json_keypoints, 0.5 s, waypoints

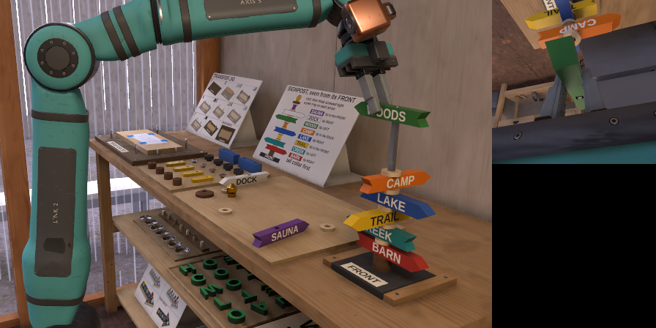R 550 -397 1149, -7 -49 -87, 99 -13 0, 21. Camera -241 -982 1288, 61 75 -26, 78 -62 1
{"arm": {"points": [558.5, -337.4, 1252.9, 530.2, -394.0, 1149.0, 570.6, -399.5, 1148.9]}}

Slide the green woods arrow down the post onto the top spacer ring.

{"arm": {"points": [557.8, -337.4, 1177.5, 540.5, -395.6, 1073.6, 560.3, -398.1, 1073.6]}}
